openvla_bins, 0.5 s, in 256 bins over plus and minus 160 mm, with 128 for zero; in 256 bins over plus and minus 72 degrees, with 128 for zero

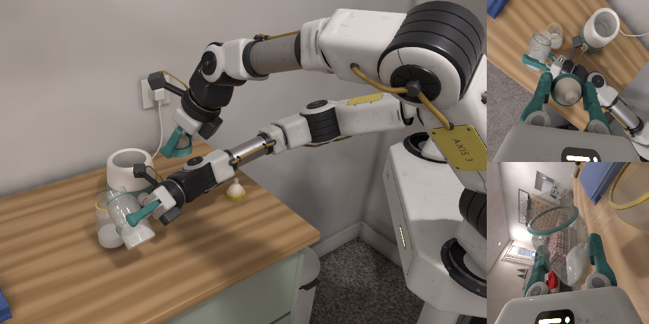R -218 118 824, -64 47 -61, -47 39 79, 60. L -121 -36 800, -49 60 63, 43 -46 78, 45. Camera 1531, 4 -85 -53

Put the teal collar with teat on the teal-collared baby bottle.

136 136 138 155 125 150 180 128 128 128 128 128 128 127
